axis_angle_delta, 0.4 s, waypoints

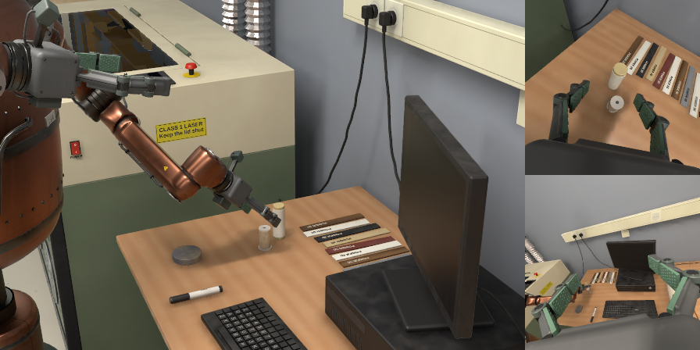R 475 -103 681, 54 80 -25, 83 -56 -2, 138. L 408 601 93, 32 59 -74, 87 -49 -1, 99. Camera 983 -1059 994, -29 86 -41, 95 31 -3

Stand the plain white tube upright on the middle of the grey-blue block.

right position: 0.0 0.0 -0.1; rotation: 0.63 0.10 0.77 0.1
left position: 0.8 0.9 -0.6; rotation: -0.07 -0.21 -0.98 1.2; gripper: 5.9
